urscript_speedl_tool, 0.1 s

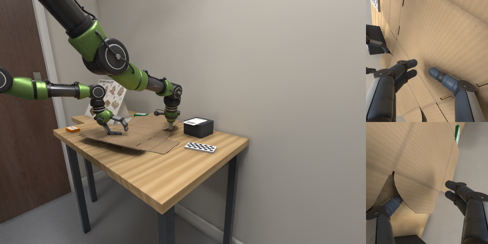R -82 275 965, -18 59 79, -13 -81 57, 74, tips 0 -47 145, 12 44 146, -12 44 146. L -324 306 881, 69 72 5, -72 70 -5, 22, tips 0 12 139, 12 -28 146, -12 -28 146. Base. Camera 325, 0 28 96, 100 0 0

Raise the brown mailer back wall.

speedl(in_tool([0.000, 0.000, 0.000, 0.00, 0.00, 0.00]), a=5) # right
rq_move(107) # right
set_thumb([0.000, 0.000, 0.000]) # right
set_index([0.000, 0.000, 0.000]) # right
set_middle([0.000, 0.000, 0.000]) # right
speedl(in_tool([0.000, 0.000, 0.000, 0.00, 0.00, 0.00]), a=5) # left
rq_move(152) # left
set_thumb([0.000, 0.040, 0.003]) # left
set_index([0.000, 0.000, 0.000]) # left
set_middle([0.000, 0.000, 0.000]) # left
set_base([0.000, 0.000, 0.00])
